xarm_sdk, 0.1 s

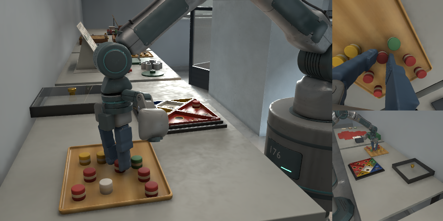R 679 12 28, -3 8 -100, -42 90 8, 26. Base. Camera 854 653 394, -38 -86 -33, -91 41 0
arm.set_servo_cartesian([679.2, 12.4, 27.5, 175.3, 0.1, -155.0])
arm.set_gripper_position(246)
base.move(0.0, 0.0, 0.0)

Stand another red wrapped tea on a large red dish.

arm.set_servo_cartesian([679.1, 11.9, 34.0, 175.3, 0.2, -155.0])
arm.set_gripper_position(191)
base.move(0.0, -0.1, 0.0)
